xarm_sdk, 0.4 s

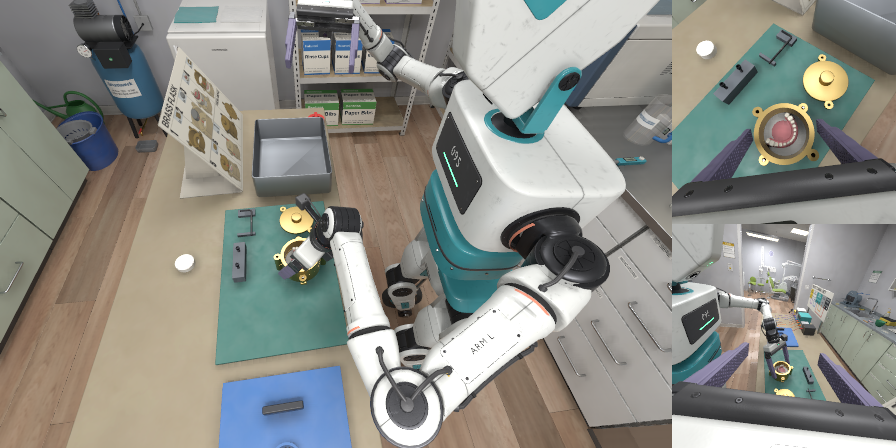R 407 -246 1287, 11 94 -33, 99 -11 1, 128. L 462 39 934, 34 -28 -90, -62 -78 0, 118. Base. Camera 419 446 1615, -6 -60 -80, -100 5 4
right.set_servo_cartesian([406.6, -246.0, 1286.7, 178.3, -70.5, 85.4])
right.set_gripper_position(850)
left.set_servo_cartesian([462.3, 38.8, 934.2, 179.8, -26.0, -38.4])
left.set_gripper_position(783)
base.move(0.0, 0.0, 0.0)

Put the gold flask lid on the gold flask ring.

right.set_servo_cartesian([406.5, -246.0, 1286.9, 178.2, -70.5, 85.4])
left.set_servo_cartesian([460.8, 38.9, 933.6, 179.8, -25.9, -38.4])
base.move(-0.1, 0.0, 0.0)
